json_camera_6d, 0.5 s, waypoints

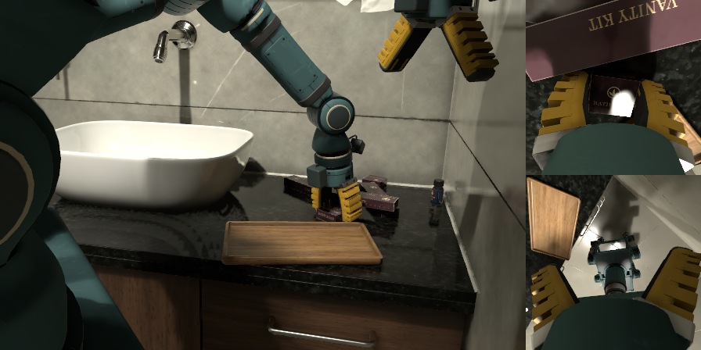R 199 -117 595, -2 96 28, 53 25 -81, 87. L 142 67 972, 11 91 39, 64 23 -73, 48. Camera 1154, 2 -96 -28
{"right": {"position": [0.199, -0.117, 0.595], "rotation": [0.850, -0.135, 0.509, 0.526, 0.249, -0.813], "gripper": 0.087}, "left": {"position": [0.142, 0.067, 0.972], "rotation": [0.759, -0.333, 0.559, 0.641, 0.234, -0.731], "gripper": 0.048}}

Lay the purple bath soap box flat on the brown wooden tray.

{"right": {"position": [0.198, -0.117, 0.595], "rotation": [0.850, -0.134, 0.509, 0.526, 0.249, -0.813], "gripper": 0.087}, "left": {"position": [0.140, 0.045, 0.960], "rotation": [0.758, -0.332, 0.561, 0.642, 0.225, -0.733], "gripper": 0.038}}
